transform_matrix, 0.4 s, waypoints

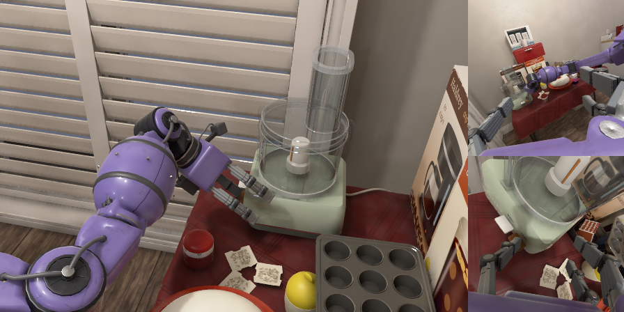R 845 -204 835, 62 -34 -71, -11 -93 35, 100. L 434 186 1098, 38 -92 -7, -92 -38 -9, 128. Camera 409 -773 1473, 46 66 -59, 83 -55 3
right matrix: 0.778 -0.110 0.618 0.845 0.139 -0.930 -0.341 -0.204 0.612 0.351 -0.709 0.835; gripper: 0.100
left matrix: -0.059 -0.922 0.382 0.434 -0.100 -0.375 -0.922 0.186 0.993 -0.092 -0.070 1.098; gripper: 0.128

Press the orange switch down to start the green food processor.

right matrix: 0.780 -0.110 0.616 0.844 0.139 -0.929 -0.342 -0.204 0.611 0.352 -0.709 0.825; gripper: 0.099
left matrix: -0.058 -0.922 0.382 0.434 -0.099 -0.375 -0.922 0.186 0.993 -0.092 -0.070 1.098
